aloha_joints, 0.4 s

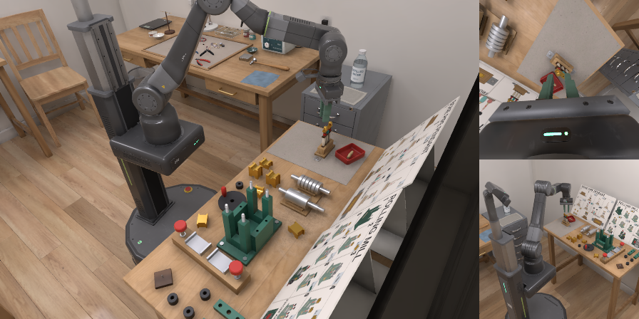R joints -21 46 59 0 75 166, 656 157 158, -1 0 -100, -57 82 0, 22. Torso joints 413. Base. Camera 900 -751 753, -42 64 -64, 87 49 -7
[-0.363, 0.810, 1.022, 0.003, 1.313, 2.895, 0.20, 0.413, 0.000, 0.000, 0.000]

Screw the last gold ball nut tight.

[-0.377, 0.647, 1.175, 0.002, 1.323, 2.761, 0.80, 0.413, 0.000, 0.000, 0.000]
